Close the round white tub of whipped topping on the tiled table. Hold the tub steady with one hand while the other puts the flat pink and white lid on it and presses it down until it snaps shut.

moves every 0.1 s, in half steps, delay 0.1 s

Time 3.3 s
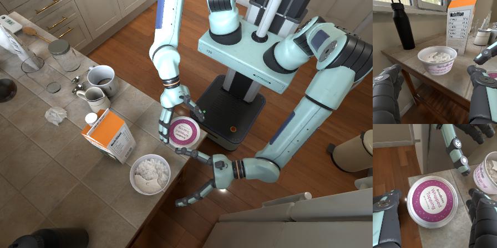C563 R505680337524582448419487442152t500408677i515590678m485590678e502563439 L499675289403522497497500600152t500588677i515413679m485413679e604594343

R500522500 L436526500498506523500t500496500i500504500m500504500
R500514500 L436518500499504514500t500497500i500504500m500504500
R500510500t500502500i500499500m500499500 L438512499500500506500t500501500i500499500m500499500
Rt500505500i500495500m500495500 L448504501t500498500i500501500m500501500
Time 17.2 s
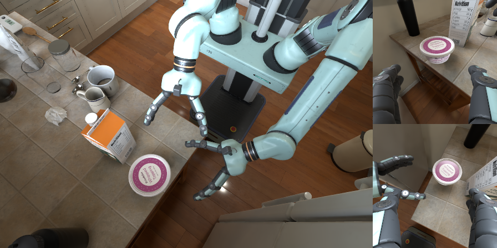C563 R498640322489583446403503524152t500408677i515591678m485590678e544554435 L515666293417553484482500598152t500592677i515409678m485410678e609569359

hold
hold
hold
hold
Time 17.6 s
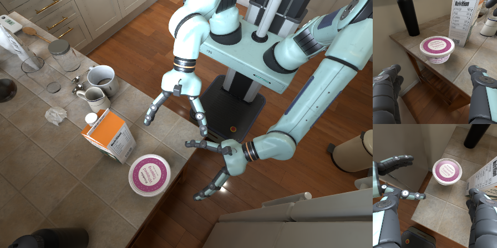C563 R498640323489583446403503524152t500408677i515591678m485590678e544554435 L515666293417553484482500598152t500592677i515409678m485410678e609569359

done
